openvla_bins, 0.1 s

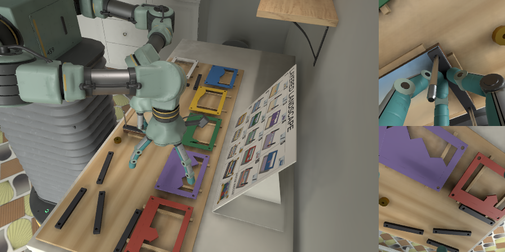R -57 87 714, -3 75 66, -29 63 -72, 142, tips 0 -89 143, 77 44 143, -77 44 143. L -144 2 948, -3 75 66, -28 63 -73, 3, tips 0 16 146, 5 -4 146, -5 -4 146. Base. Camera 1499, 3 -75 -66

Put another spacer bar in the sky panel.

130 129 134 128 128 128 255 128 128 128 128 128 128 128 128 128 128 129 128 128 128 128 25 128 134 132 135 124 135 121 124 134 128 128 128
